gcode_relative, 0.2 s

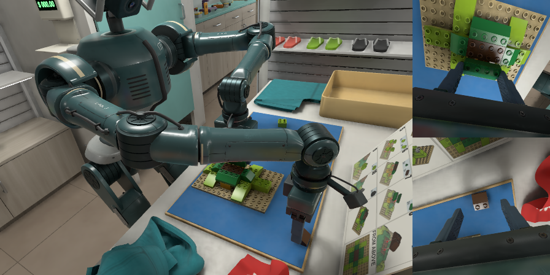R 616 -143 62, 0 1 -100, -7 -100 0, 70. L 392 4 77, 0 1 -100, -100 1 0, 62. Base. Camera 668 -559 543, -47 70 -53, 86 51 -9

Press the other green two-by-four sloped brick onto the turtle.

T2 G91 G1 X0.4 Y-1.1 Z-6.8 A0.0 B0.0 C0.0 S52.5
